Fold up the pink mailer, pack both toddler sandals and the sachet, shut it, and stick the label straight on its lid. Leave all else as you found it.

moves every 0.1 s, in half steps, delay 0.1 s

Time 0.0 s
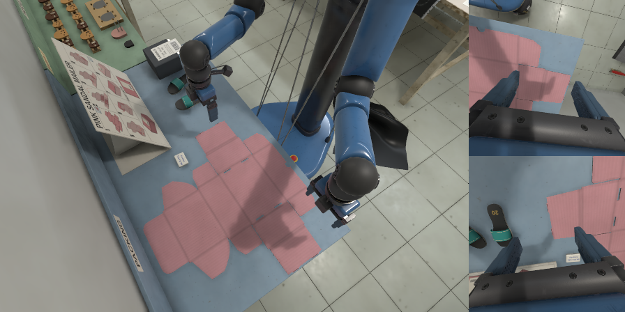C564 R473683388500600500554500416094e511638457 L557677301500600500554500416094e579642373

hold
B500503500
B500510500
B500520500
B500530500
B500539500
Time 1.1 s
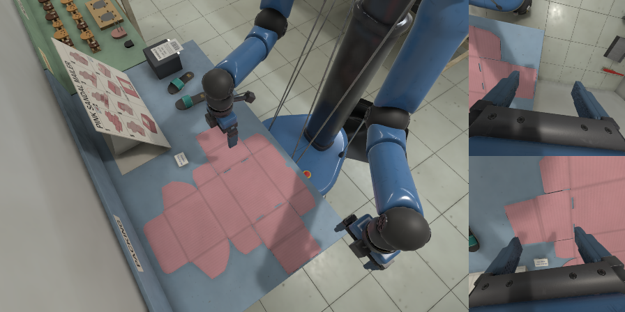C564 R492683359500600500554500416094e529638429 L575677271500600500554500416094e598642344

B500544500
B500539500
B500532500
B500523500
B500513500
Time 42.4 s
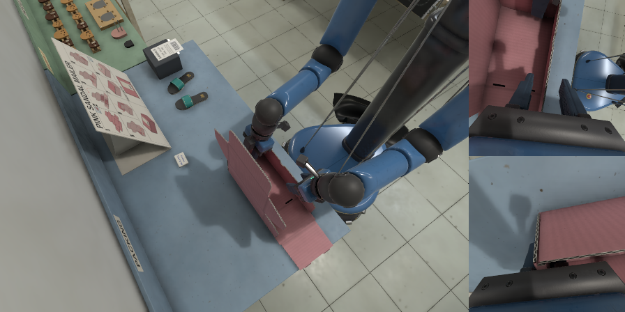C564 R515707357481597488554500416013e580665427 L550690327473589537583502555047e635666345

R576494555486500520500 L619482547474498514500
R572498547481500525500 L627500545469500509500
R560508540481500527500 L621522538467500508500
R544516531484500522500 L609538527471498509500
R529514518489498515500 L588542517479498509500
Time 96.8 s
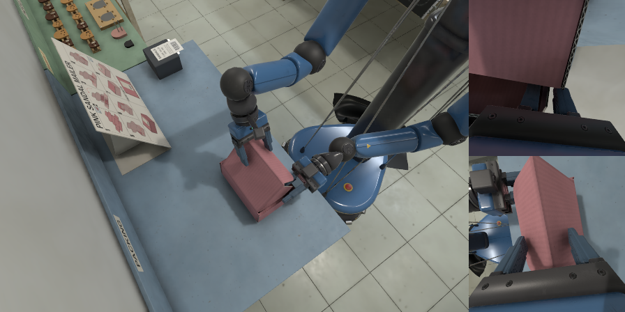C564 R514671338524591465416500445073e555648408 L529684311418515444557502418026e656670357

L537498520
L557496534
R498504498500500502490 L570492546
R491508496 L577486550
R487514495499502506480 L573484541502500498518
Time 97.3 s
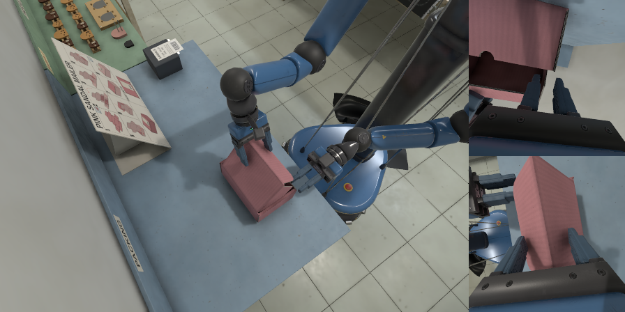C564 R513672337523591465417500445072e554648408 L546683321418516444556502418026e673668358

R488514494498508517500 L552484511505504487500
R493516497496512526500 L531484485509510477500
R495518497495512532493 L523482474511512475500
R500520500494512536495 L523480474512514473500
R505524503492514537504 L521480475512514473510
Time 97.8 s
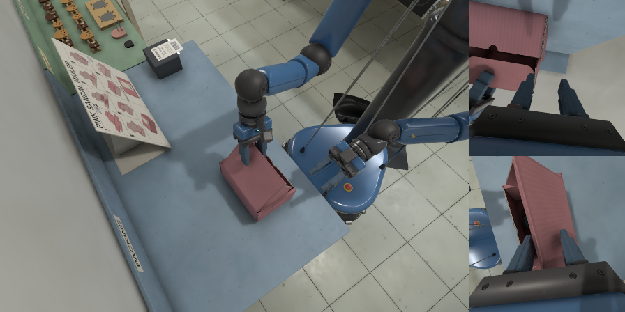C564 R512675336498592461415478453047e563655412 L556678319419536453549498413044e681666362

R509526504490512537500 L518478471514516470500
R512530506489510533514 L512476464514518464500
R523526503496506517500 L505472460516520462500
R538518497508498492516 L498470455518520461500
R543516499517492476500 L493470450518520461500
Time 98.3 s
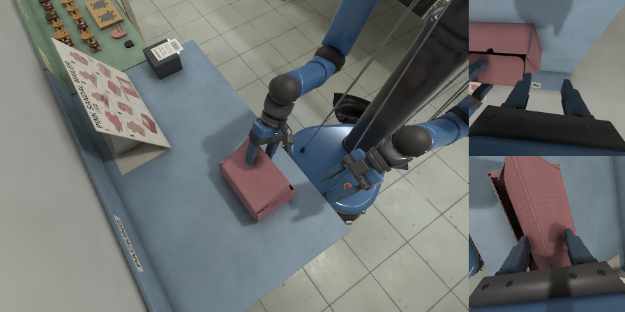C564 R518681337481590460417463458078e575662419 L559669307431569476531498405054e661670360

R534516507522490468513 L490472449518520461500
R528522514520490469500 L494478462512514471500
R522524516517492476500 L498488484505506487500
R520524516512494481500
R515522511508496488500
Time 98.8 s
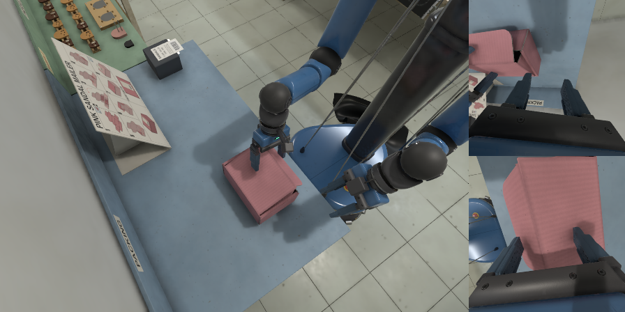C564 R525687340504596473415489449089e570659414 L558666301442581487522500403054e642668346

R508524506505498493500
R502526502
R500524500
R500522500
R500522500
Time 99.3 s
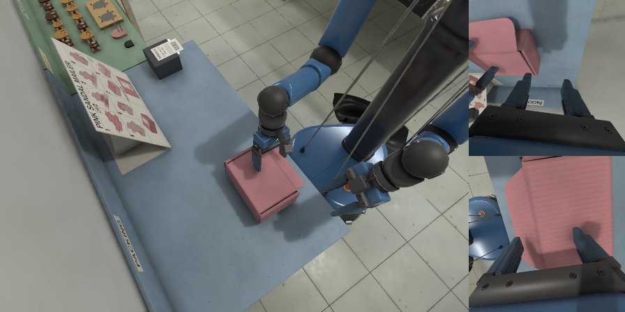C564 R525689341504596472415488448089e571659415 L558665301442580486523500403054e642668346

hold
hold
hold
hold
L493502497
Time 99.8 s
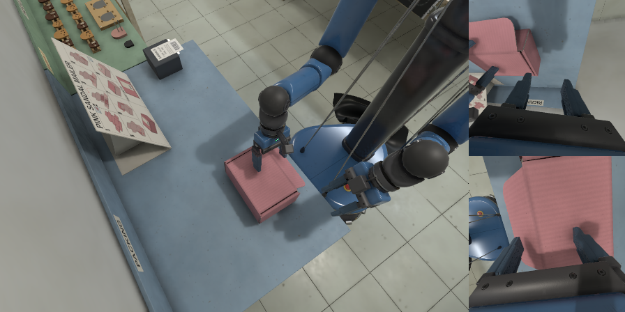C564 R525689341503596472415488448089e571659415 L558666301442580486523500403054e642668346

L493502495
L493504495
hold
hold
R500496500 L504526526498496509460
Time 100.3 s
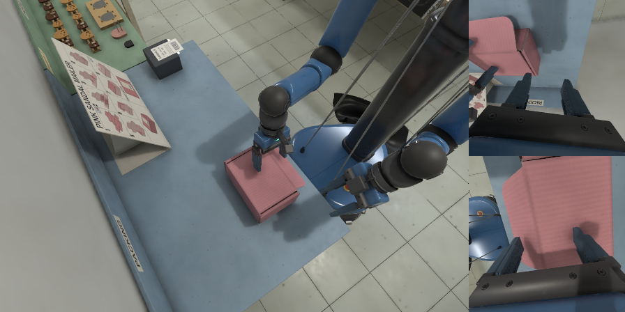C564 R525689341503596473415488448090e571659415 L557666301441580486523500403054e641668346

R498470498 L508552555495494522460
R493446497497500495500 L514560569492494527460
R493434497491500496500 L516556570492494527500
R491438496486502493500 L512554569492492527460
R484440493481504488500 L503558567491490525469
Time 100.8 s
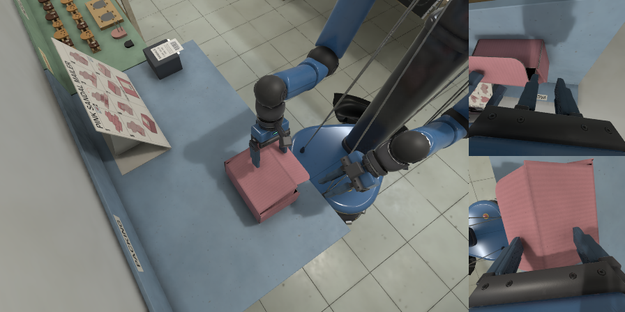C564 R523676340508594468415489449089e566656413 L560681318427565477529499404017e671668364

R480444492480504486500 L488560564493490522500
R478450493482502486500 L479560562493490522500
R485470495490500490500 L477558561493490522500
L476552559492492520500
R502498500 L483532541495494513500
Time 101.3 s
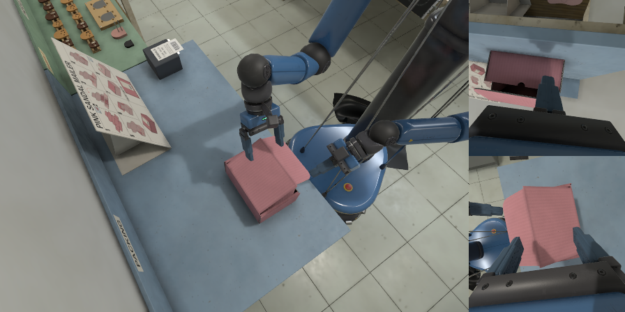C564 R519666339516588456413492452089e561654412 L555698336418546465539499408000e683665358

L493510516
hold
hold
hold
L500500500
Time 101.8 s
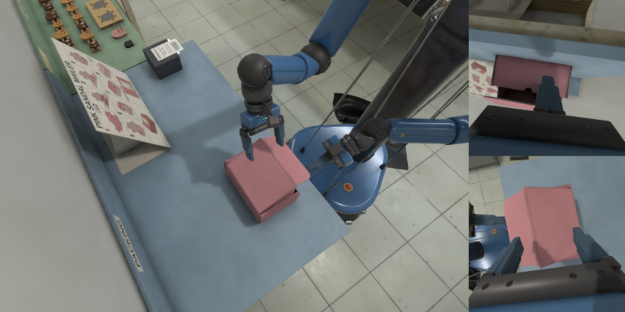C564 R520666339516588456413491452089e561654413 L555698337418545464540499408000e683666357

hold
R500502500
hold
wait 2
R501482496495504505481 L498496480499494504522
R500466492492508512500 L493492459498488509540
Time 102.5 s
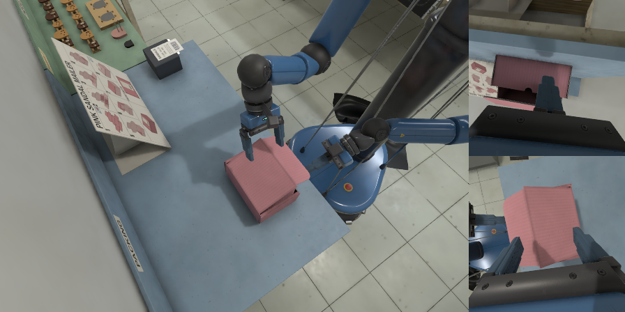C564 R519665338514588455412489453089e561654413 L555698335418544463541500409000e682666357

R500460490493508516500 L483488442494486512500
R498460490493508516500 L474482438493486514500
R498462490493506514500 L474478447493488514500
R498462490495506513500 L475470463492490512500
R498460490495506513500 L483460481494494510500
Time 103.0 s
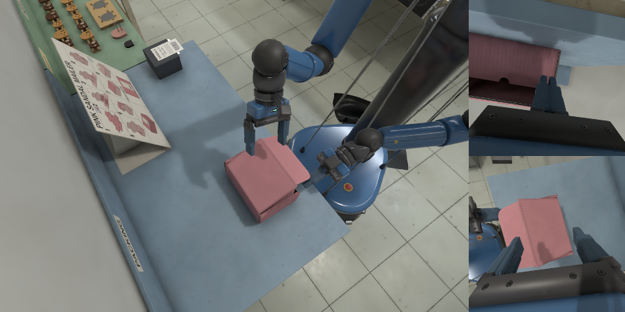C564 R519653335497586449412473461070e563654411 L548692321419531451552500414025e675668359

R498462490495506513500 L492448492494498510500
R499478494496504509500 L492442494494500508500
L488438492495500507500
R500500502 L483438489495500507500
L481440488495500507500
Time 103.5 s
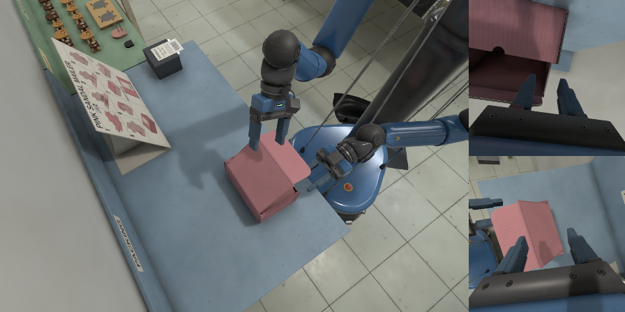C564 R519649334491584447413467464070e563654410 L545677319417523450552500415040e673668359

R500500500 L478446486495500507500
L481456488497500505500
L486468491
L490482494498500502500
L497506497497500505500
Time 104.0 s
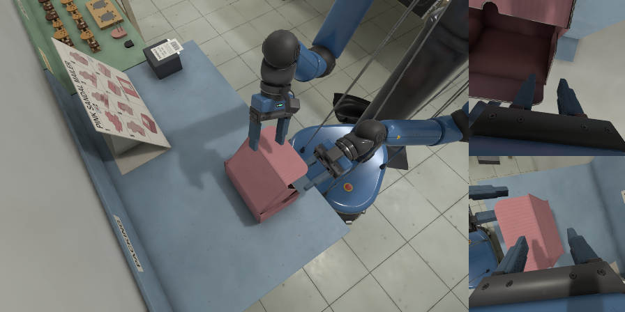C564 R519649334491584447413468464070e563654410 L540667316416518449552500415040e668669359

L504530499495500507496
L506552499494498510500
L503564497494500512494
L494560493492500512500
L488546491494500510500
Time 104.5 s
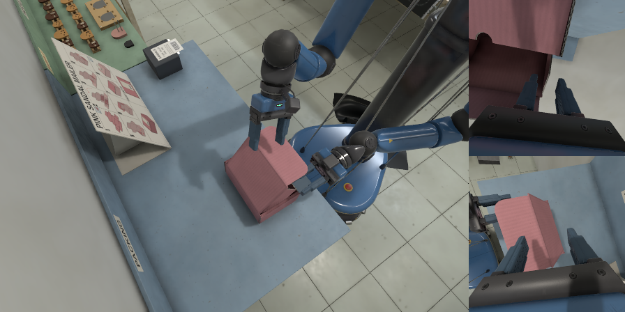C564 R519649334491584447413468464070e563654410 L540680315415508448553500415034e669669359

L489524496
L496508499498500502500
hold
hold
L481502488503502497492
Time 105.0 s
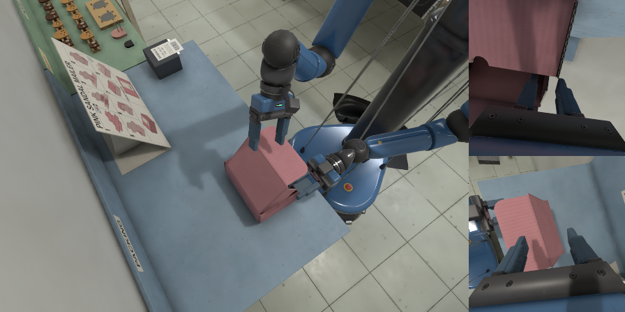C564 R519649334491584447413468464070e563654410 L539684314415505448552500415034e667669359

L462508476505502493482
L457506473
L464504477500500498466
L480502486500500500500
hold
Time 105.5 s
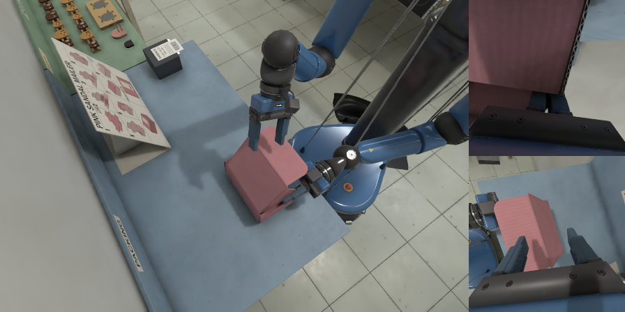C564 R518649334491584447413468464070e563654410 L530685309415508449551500414006e657670357

hold
R502502502
R505518503503500497500 L498494500502500498500
R507534505507498494500 L498490500503500497500
R509544504510496491500 L498492500
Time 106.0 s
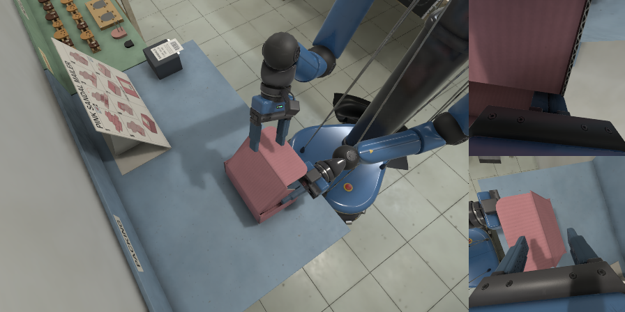C564 R519653335493586449412470462070e564655410 L530684309415510449551500414006e657670357

R509550502514494489500
R502552500515492486500
R493554495513492483503
R480554501513488475500
R471550507511486469494
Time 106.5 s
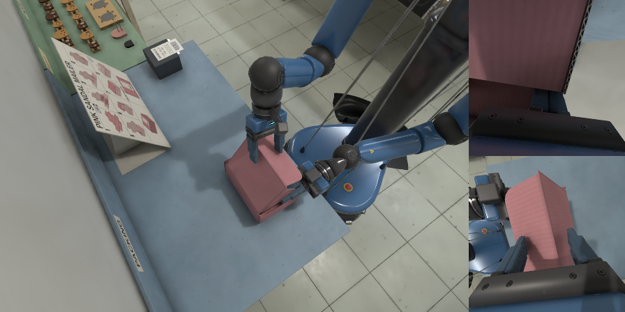C564 R518669335515591462413494451073e560652409 L530684309415511449552499414006e657670357

R475532506505490478500
R486514501501498494488
R494504499499502504500
R500502498500502508500
R500500498499502506497 L502496500
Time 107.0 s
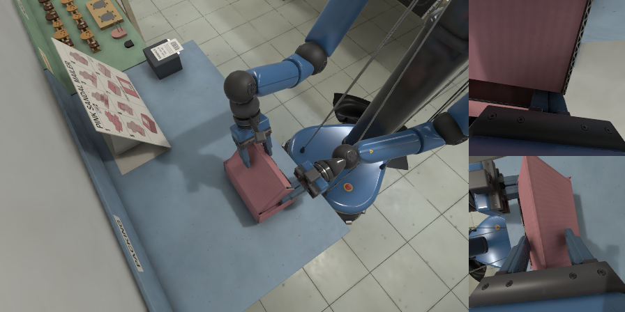C564 R515672335520591463414498449062e556649408 L530684309415511449552499414006e657670357

hold
R498502500500500500490
R500502500
R502504500500502500504
hold
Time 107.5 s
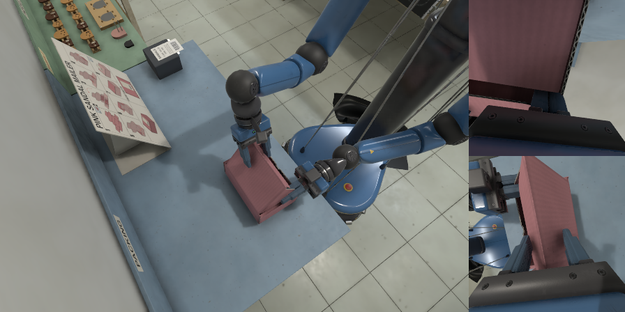C564 R514672335518591462413497450055e557650408 L530684309415511449551499414006e657670357

hold
R500500500500500500500 L500500500500500500500
hold
hold
hold
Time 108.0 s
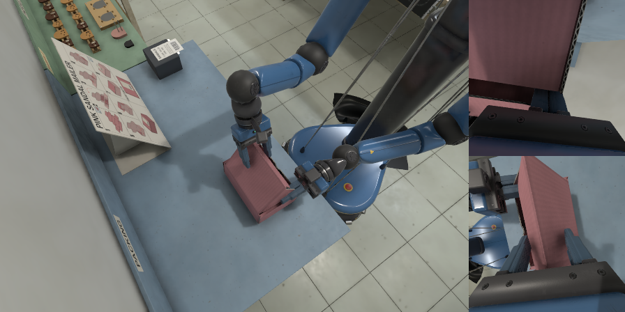C564 R514672335518591462413496450061e557650408 L529684309415511449551499414006e657670357

hold
R502500502 L502496500500500502500
R502500502502498500500 L502494500503500503500
hold
hold
hold
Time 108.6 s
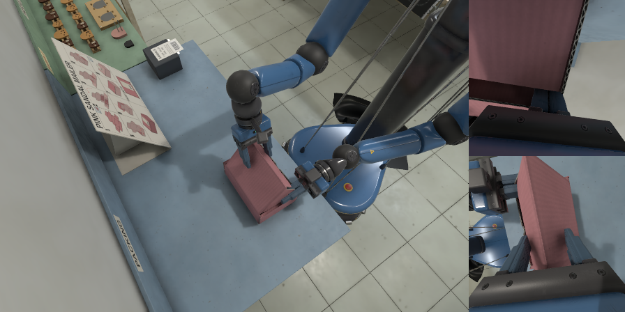C564 R514672335519591463414497449061e557649408 L530684309415511449552499414006e657670357

L500496500501500504519
hold
hold
hold
R502502500 L500496502
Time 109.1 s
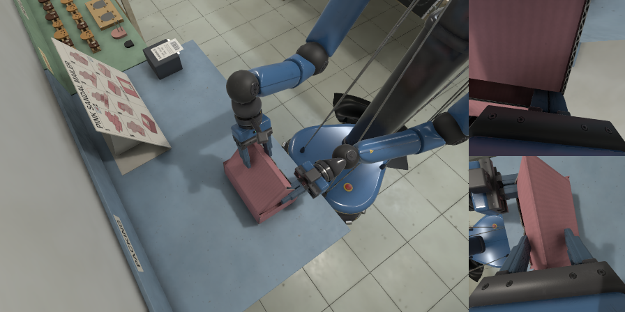C564 R514672335518591463414497449062e557649408 L530684309415510448552500414020e657670357

hold
R500506498499502504495 L510500506
R496510499498504511500 L525504513
R496510499498504511500 L545504525
L564500537
